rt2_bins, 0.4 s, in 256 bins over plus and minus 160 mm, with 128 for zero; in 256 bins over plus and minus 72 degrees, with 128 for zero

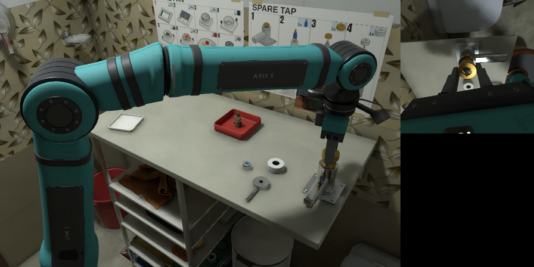R 427 -571 120, 0 0 -100, -99 14 0, 38. Camera -261 -525 629, 76 32 -56, 34 -94 -7

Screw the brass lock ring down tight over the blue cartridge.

0 129 128 127 128 128 128 255
